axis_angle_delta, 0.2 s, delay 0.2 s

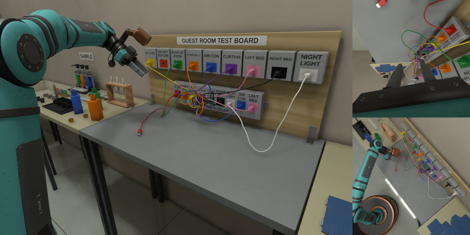R 578 481 266, 52 -48 -70, 69 73 1, 44. Camera 208 -393 446, 47 79 -39, 85 -53 -5

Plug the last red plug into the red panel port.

position: -4.2 -0.1 -4.5; rotation: 0.03 0.06 -1.00 20.8
